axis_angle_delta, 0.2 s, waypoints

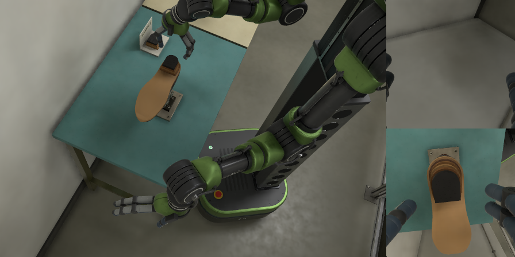R 403 -175 316, -2 8 -100, -87 50 6, 79, tips 0 -49 145, 12 47 147, -12 48 146. L 554 389 338, 67 1 -74, -72 22 -65, 126, tips 0 75 145, 12 -74 147, -12 -74 147. Base. Camera 550 600 1293, -16 -43 -89, -99 13 11

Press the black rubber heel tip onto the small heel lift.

right position: -3.3 -1.1 2.1; rotation: -0.53 -0.43 0.73 0.7; gripper: 8.0; thumb: 0.0 -0.1 0.0; index: 0.0 0.0 0.0; middle: 0.0 0.0 0.0
left position: 0.0 0.0 0.0
base: 0.0 0.0 0.0
